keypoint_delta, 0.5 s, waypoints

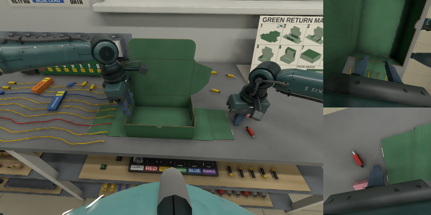R 280 434 351, 0 100 2, -100 0 4, 0. L -117 371 369, 14 99 0, -6 0 -100, 48. Base. Head 3 46. Camera 447, 0 71 70, 100 0 0

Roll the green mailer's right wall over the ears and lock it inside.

R482502503500500499500500498 L501519498498499494499501503 B500500500
